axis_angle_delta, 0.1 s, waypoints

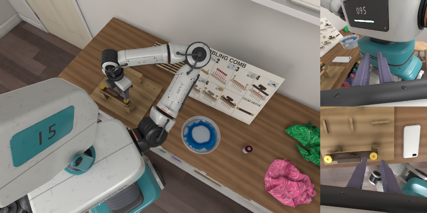R 312 -228 193, 0 0 -100, -96 -27 0, 34. L 235 115 244, -70 -67 -25, -69 72 1, 17. Base. Camera -125 -171 993, 34 -20 -92, -51 -86 0

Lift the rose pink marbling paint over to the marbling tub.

right position: 0.0 0.0 0.0; rotation: -0.03 0.08 1.00 0.5
left position: 0.0 0.0 -0.1; rotation: -1.00 -0.06 0.05 0.9
base: 0.0 0.0 -1.7
